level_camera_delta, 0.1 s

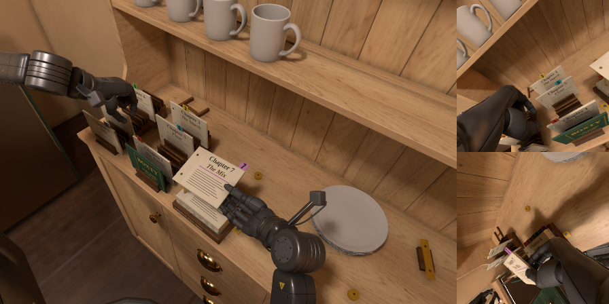R 22 557 367, -75 -5 66, 24 90 35, 1, tips 16 40 124, 21 56 125, 4 54 125, -13 52 121, -28 53 109. L -245 511 558, 6 100 7, -59 9 -80, 5, tips 15 -32 124, 15 -61 125, 6 -43 74, -10 -40 66, -21 -39 59. Base. Camera 726, 2 76 65, 100 -3 0

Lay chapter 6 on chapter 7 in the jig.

R502509498483499515499t501513495i499492497m500498498r500499500l500501500 L456521528500500500499t500500500i500500500m500500500r500500500l500500500 B500500500
